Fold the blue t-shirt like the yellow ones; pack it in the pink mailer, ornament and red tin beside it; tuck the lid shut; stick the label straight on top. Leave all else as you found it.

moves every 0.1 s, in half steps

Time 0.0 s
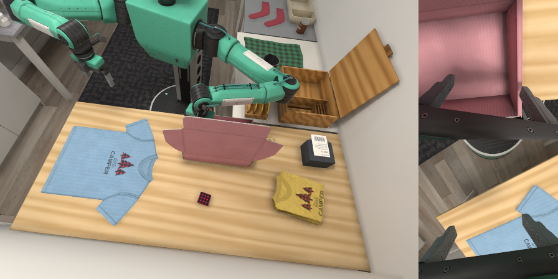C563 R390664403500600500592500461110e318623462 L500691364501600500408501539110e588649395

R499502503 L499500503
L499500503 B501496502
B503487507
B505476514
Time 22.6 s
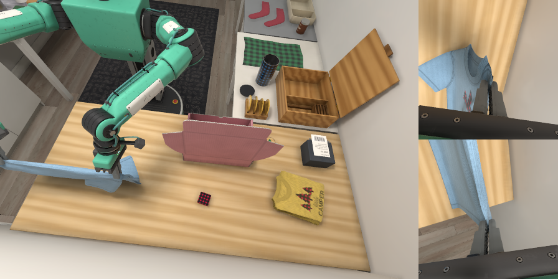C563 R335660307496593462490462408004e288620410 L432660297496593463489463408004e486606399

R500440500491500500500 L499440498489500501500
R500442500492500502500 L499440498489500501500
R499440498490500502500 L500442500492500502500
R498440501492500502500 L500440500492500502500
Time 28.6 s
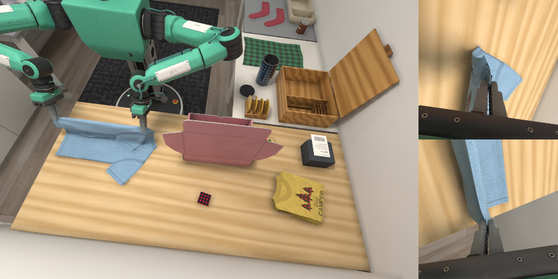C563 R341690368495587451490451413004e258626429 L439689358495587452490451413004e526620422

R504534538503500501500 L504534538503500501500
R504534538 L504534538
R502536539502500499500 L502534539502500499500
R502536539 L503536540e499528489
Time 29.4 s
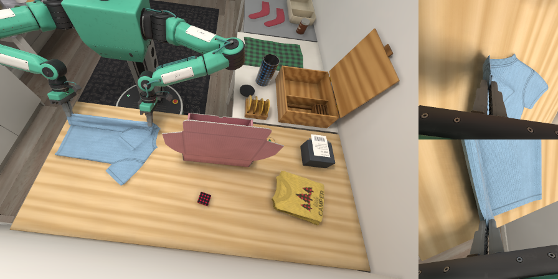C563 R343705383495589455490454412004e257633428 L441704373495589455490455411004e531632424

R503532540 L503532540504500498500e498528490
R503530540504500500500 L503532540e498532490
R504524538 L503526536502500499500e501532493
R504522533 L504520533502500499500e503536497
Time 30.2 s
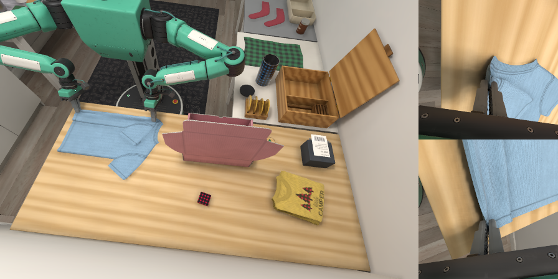C563 R344713395496590458490457410004e258638427 L442713385496591458490458410004e534644426

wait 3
R501502502
L499502503
R501502502
hold
hold
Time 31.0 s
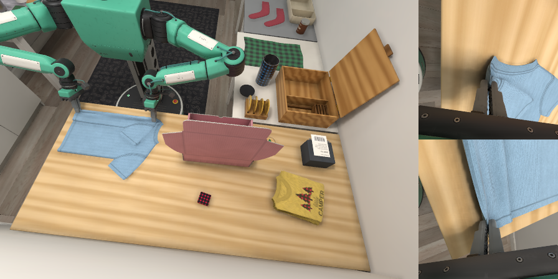C563 R345713395496591458490457410004e258638427 L442713385496591458490458410004e534644426

R501500502500500500521 L499500503500500500520
hold
R499502503
R499502503 L499502503
hold
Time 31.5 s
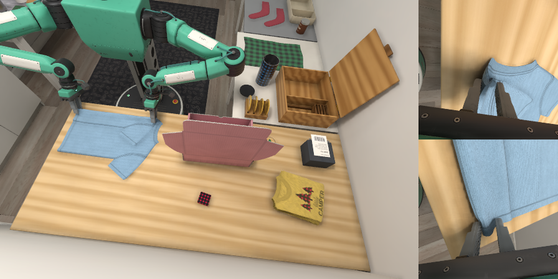C563 R344713394496591458490458410025e258638427 L442713385496591458490458410024e534644426

hold
hold
R500492509 L500492509
R501480517500500500503 L500480515500500500504
R502466523 L501466522
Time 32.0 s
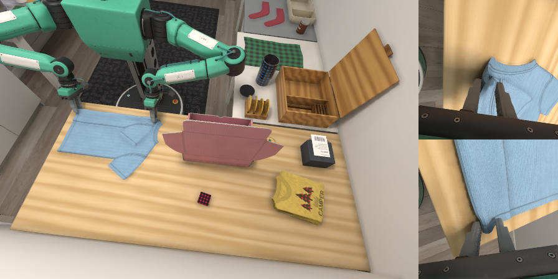C563 R345711396496591458490458410028e258637427 L442711386496591458490458410028e535643427

R503458521501500502505 L500456520500500500505
R501452502504500500500 L496448500503500501500
R498452481508500498504 L486446475506500499504
R497462464511500499500 L479454455513500499500e462468456
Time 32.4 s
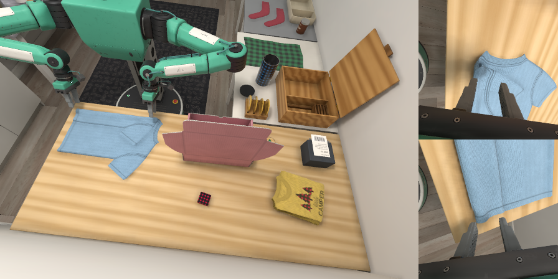C563 R345701396496592461490460409037e257631429 L441700386496592460490460409037e535639427

R494474454513500499500 L473464442514500498500e456468448
R496482449514500498500 L472474436514500498500
R496484449514500498500 L472480436514500498500
R496490449513500499500e517498484 L474490435513500499500
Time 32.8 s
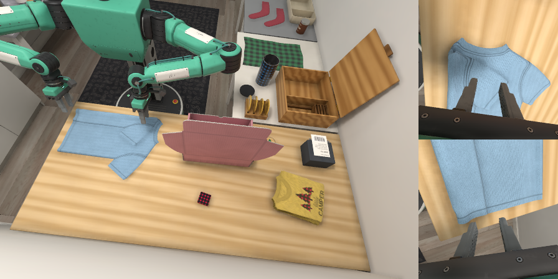C563 R344696385497596471490471405037e257629430 L436693372497596471489471405037e526633418

R494498450513500499503e519502480 L476498434511500499503
R494502450511500499500e521514475 L475502432511500499500
R496504449511500499500e524518471 L473504431511500499500
R494506450511500499500 L473506431510500498500
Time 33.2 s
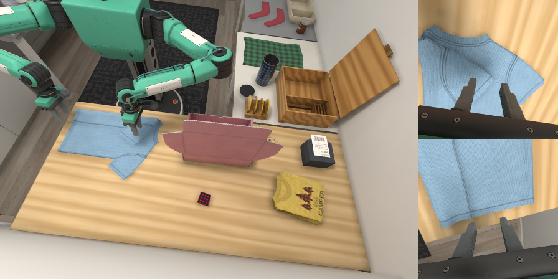C563 R343696373498598480489480403040e260628427 L430693357498598480489480403040e516631408

R495506452509500500500 L475506432508500498500
R496506453508500498500 L475506432508500498500
R498508453508500498500 L475508432508500498500e429512451
R495510452508500498500 L475512432506500499500e425514453
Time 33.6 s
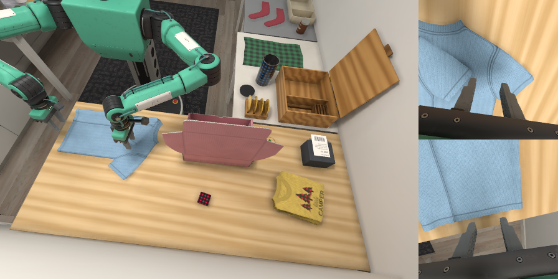C563 R341697362499599487489487401040e264630422 L424695341499599488489488401040e505632400

R495510452508500498500 L477512431507500501500e424518456
R498510453508500498500 L478512433507500501500
R498512453506500499500 L478514433506500499500
R496518453507500501500 L479522435508500498500
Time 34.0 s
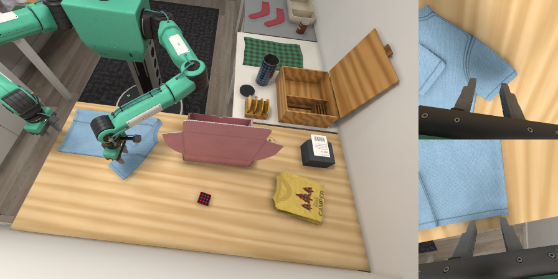C563 R341699351500600494489494401040e270633418 L420697326499600494489494401040e492635392

R495524456507500501500 L482528438506500499500
R498528461506500499500 L485534449504500498500
R499526470504502498500 L489532461504500498500
R498522481502502499500 L494526472
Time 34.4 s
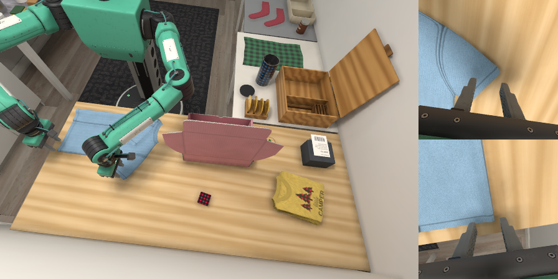C563 R340705342500600499489499401040e276637413 L416704314500600499489499401040e478640387

R499516487502500499500 L496520482502500499500
R500508496
hold
L500500504
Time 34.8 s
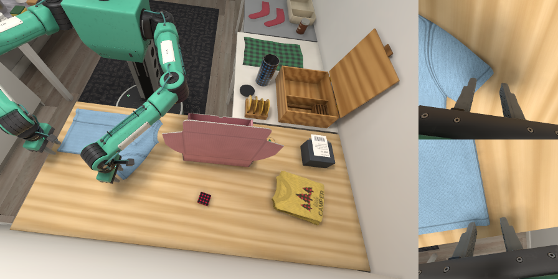C563 R339707340500600500489500401040e277638412 L415707311500600501489501401040e475642386

hold
R501502502 L501502502
R501508502 L501506502
R502512504 L502512504
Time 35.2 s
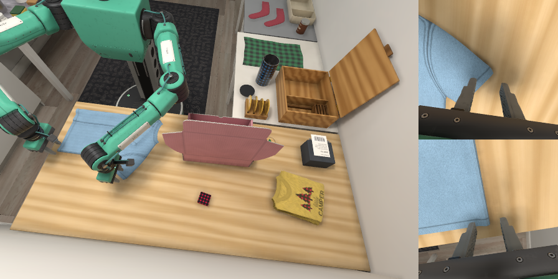C563 R339708340500600500489500401040e277639412 L415707311500600500489500401040e474642386

R503518505 L503520503e464520493
R503524505 L504524505
R501528506 L503526503
R501526506 L503526503
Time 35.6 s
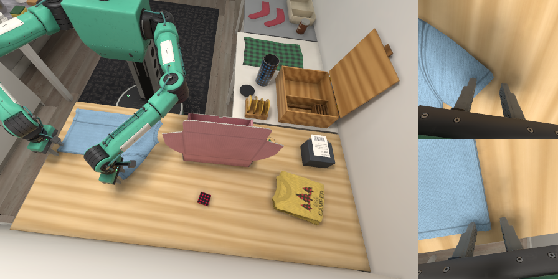C563 R340712340500600500489500401040e277641412 L416712311500600500489500401040e474644386

R503522505 L504522505
R502516504 L503514505
R502508504 L502508504
hold
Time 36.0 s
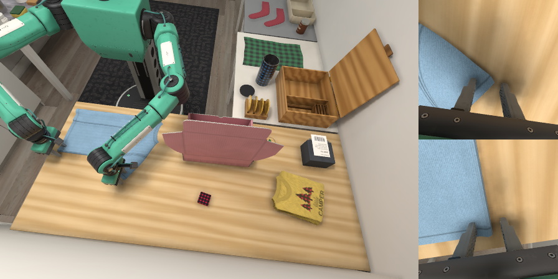C563 R340716341500600500489500401040e277643411 L416715311500600500489500401040e474646386

hold
R499500503
hold
R499502503 L500502504
R499506503 L500504504
R499508503 L502506504
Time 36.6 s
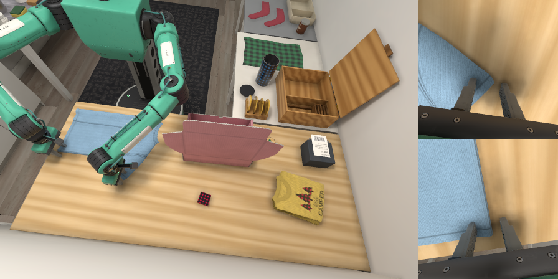C563 R340717341500600500489500401040e277643411 L416716311500600500489500401040e474646386

R502508504 L502508504
R502508504 L500508504
R501510502
L502508504
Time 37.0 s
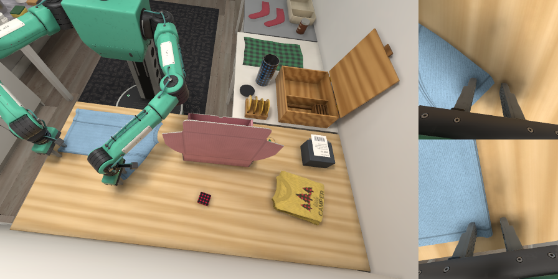C563 R340717341500600500489500401040e277643411 L416716311500600500489500401040e474646386

R500508504500500500493 L502510504500500500493
R501508506 L501508506
R502508508498500501492 L502508510498500501487
R502508510 L502508510
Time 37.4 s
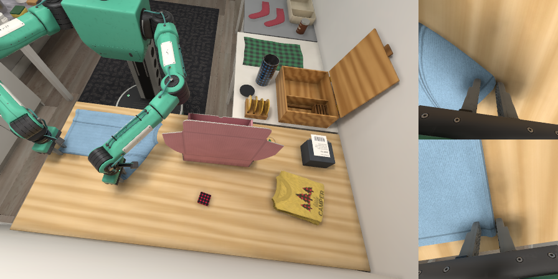C563 R340717342500600500489500401025e277643411 L416716311500600500489500401026e475646386

R501508511500500500490 L502508510500500500490
R501508513500500500490 L501508513500500500490
R501508511500500500494 L501508513500500500495
R501508513 L502508514
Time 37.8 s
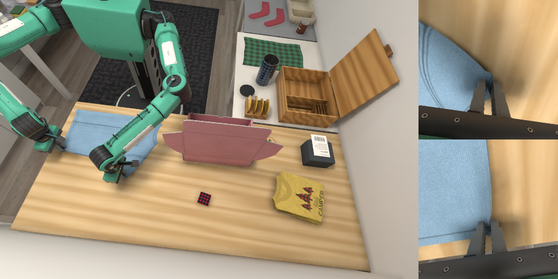C563 R340717343500600500489500401010e276643412 L416716313500600500489500401011e477646386

R501508511500500500496 L503508512499500498496
R500508513 L503508512
R499508512 L503508512500500500495
R500508509
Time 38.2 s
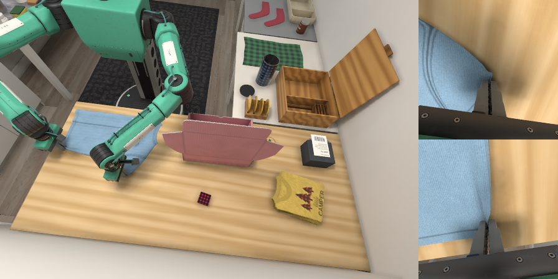C563 R340717345500600499489500401004e275643413 L417716315500600500488500401003e478646387

hold
R501508506
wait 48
R502502504 L501502506
R502496504 L501496506
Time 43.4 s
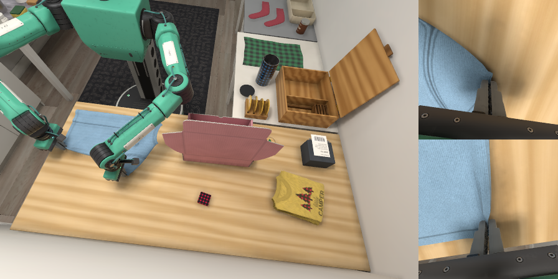C563 R341717345500600500489500401004e275643413 L417716315500600500488500401003e479646387

R502488504 L502484508
R501482506498500501500 L502472508
R501482506494500501500 L502464510496498500500
R501488506492500502500 L502460514492498502500
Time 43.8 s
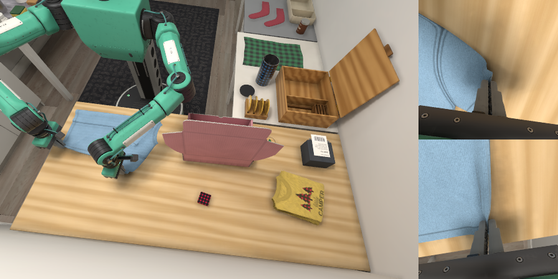C563 R341713346500600497489497401004e274641413 L417710316500600498489498401003e481643388

R500492509492500502500 L502460519489500501500
R501492511489500501500 L503460521489500501500
R500490509489500501500 L501462522489500501500
R501490511489500501500 L503464525492500502500e503488503
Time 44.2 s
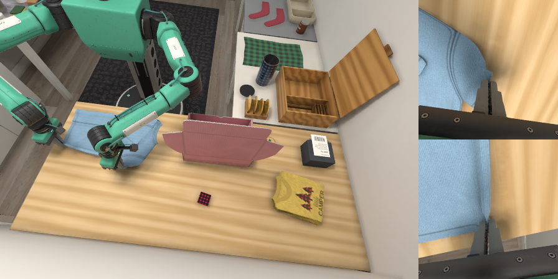C563 R341711347499599490489490401004e272639415 L417701320499599490489490401003e487638390

R501490511492500502500 L503468530492500502500e503488503
R501490511492500502500 L504470531492500502500
R501492513494500501500 L504474533494500501500
R501492513494500501500 L505474535494500501500
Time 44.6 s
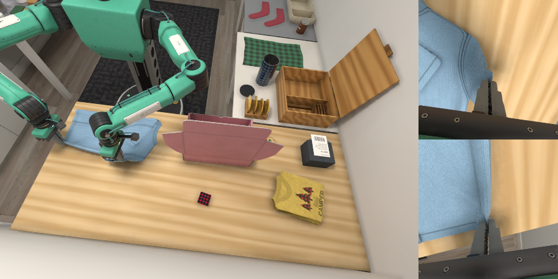C563 R341709349498599484489484402004e269638417 L418695327498599484489484402003e494634394

R501492513494500501500 L503478540494500501500
R502492514491500500500 L504482542494500501500
R500494515491500500500 L504484542494500501500
R500496515494500501500 L504486542494500501500e509498505
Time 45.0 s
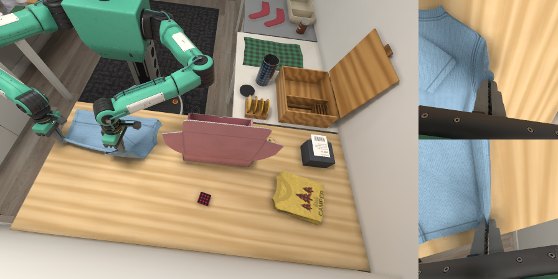C563 R341707352498598478489478403004e267637419 L419690335498598479489479403003e500631397

R502496514494500501500 L504488542494500501500e506496504
R502496514494500501500 L504490542494500501500
R500498515494500501500 L505492544494500501500
R500498515492500502500 L503496545492500502500
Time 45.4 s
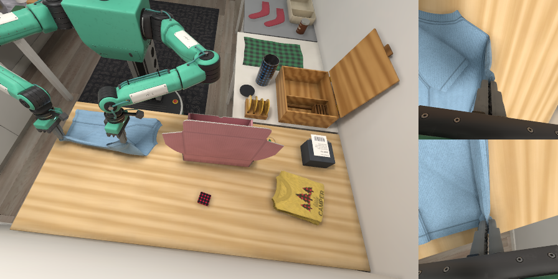C563 R341706354497596474489473404004e265636420 L420688344497596474489474404003e505629401

R502500514492500502500 L503500545492500502500
R502500514494500501500 L505502544494500501500
R502502514494500501500 L505504544494500501500
R500502515494500501500 L505506544494500501500e506504504
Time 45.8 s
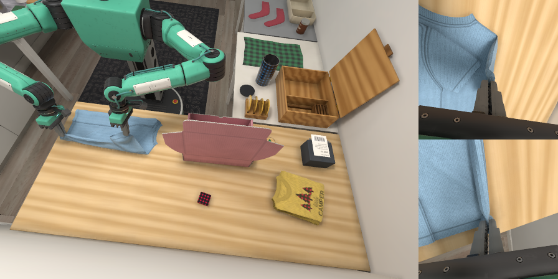C563 R342706357496595468490468406004e264636422 L421689353496595468490468406003e510630404

R500502515492500502500 L503510545494500501500
R500502515492500502500 L505510544493500499500
R502504514494500501500 L505514544493500499500
R502504514493500499500 L504516542494500501500
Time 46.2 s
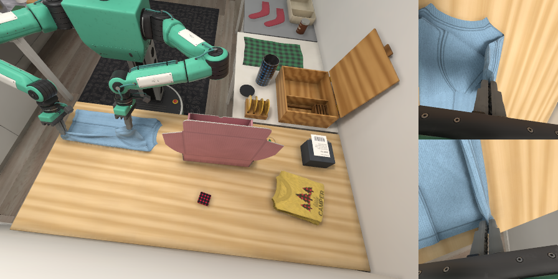C563 R342707359496593463490463408004e263636423 L422691362496593463490463408003e514630407

R502506514491500500500 L503520540492500502500
R501508513492500502500e507508492 L502522539492500502500
R501508513492500502500e507508492 L502526537494500501500
R501508511492500502500e504510494 L503530534494500501500e506570493
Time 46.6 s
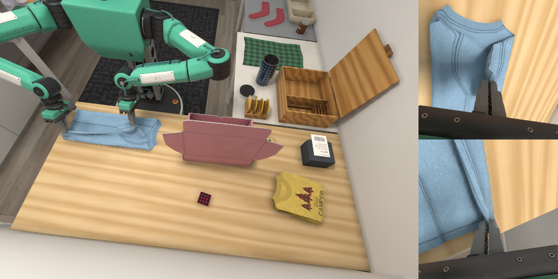C563 R342708362495590457490457410004e262636423 L423696370495591458490458410003e516632408

R501512511491500500500e504514494 L503534530491500500500e507618497
R502512510491500500500e506514493 L503538525489500501500e505624497
R502510508492500502500e504516494 L501538522490500502500e500608504
R500512509492500502500e506518493 L500538520490500502500e502586508
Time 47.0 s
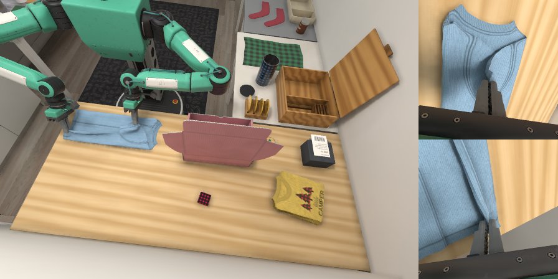C563 R343710363495587452490451413004e261637424 L423704374495588452490452413003e519655409

R499512507492500502500 L500536515491500500500e496568506
R500510504494500501500 L501530511493500499500e496554506
R500508504496500500500 L499524507496500500500e495540504
R502506504496500500500 L498518505496500502500e497526503
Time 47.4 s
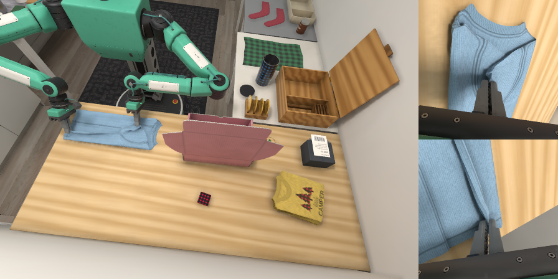C563 R342712364494585448491447415004e261639424 L424710376495585448491448415003e519666411

L499510503
R499502503
hold
hold
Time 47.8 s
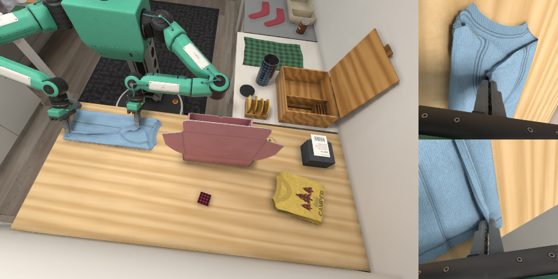C563 R342712364494585447491447416004e261639424 L424711376494585448491447415003e520668411

R501500506 L499500507
R501500513 L500502513e496514500
R502502514 L500502513e496522502
R502504514500500500518 L501504513500500500520
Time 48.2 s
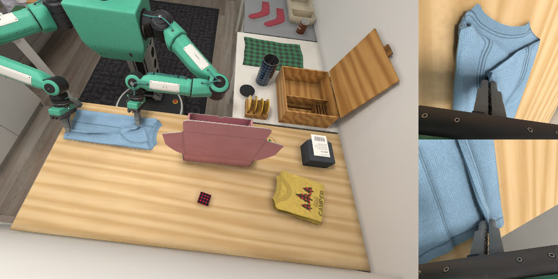C563 R343712365494585447491447416004e261639424 L424711378494585448491447416003e520670412

hold
hold
hold
hold
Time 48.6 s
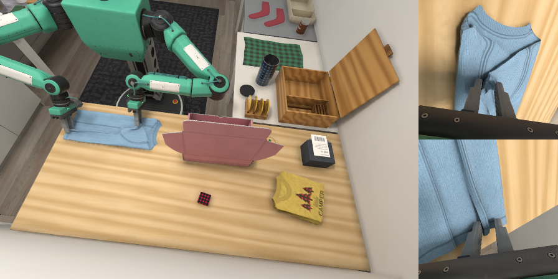C563 R343712366494585447491447416022e261640424 L424711378494585448491447415023e520670412

L499500503
hold
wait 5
R501490511 L500492509
R502480519503500501504 L501480517502500499503e494504496
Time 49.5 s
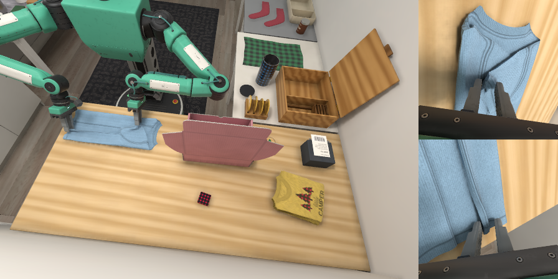C563 R343711367494585447491447416022e260639424 L424710379494585448491448415023e520670412

R503468525504500500500 L502466528e494504496
R504460529506500499505 L499458531504502498505e491500491
R500458520511508495500 L491452528509508496500e480488481
R498462505516516491503 L481452522513514490503
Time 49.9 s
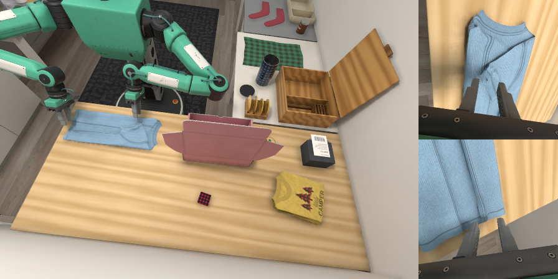C563 R343702371494588453486453413034e259634426 L423700385494588452486452413034e518669410

R498472496516522488500 L474460514512520488500
R498482492515524489500 L466474511509524487500
R500488491513526490500 L464482512508526488500
R500490491513528490503 L464486512508526488504
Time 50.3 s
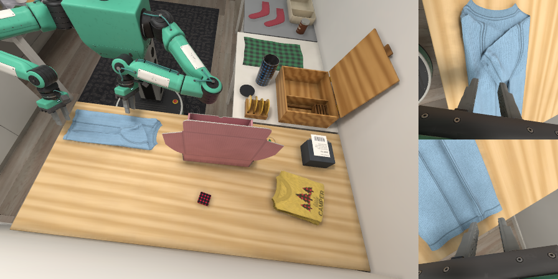C563 R343698369495593464466465413037e260633426 L416694387495591460466461415038e510664403

R500492491512528488500 L463486510506526489500
R499494489512528488500 L460490510506528489500
R498496490511528490500 L459492510508528488500
R498496492511528490503 L459494510508528488500
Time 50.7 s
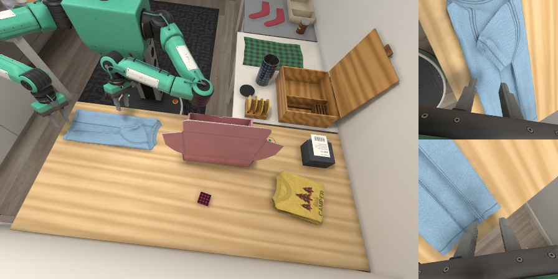C563 R343697366496596474445476420040e262633424 L408692389496594466446469422038e500661396

R500496491511528490500 L457496511507528490500e459488477
R500500491509528491500 L457498511507526490503e461476478
R500502491509528491500e517508484 L456500509508528490500e455478479
R498502492510528493500 L455500508508528490503e460480481
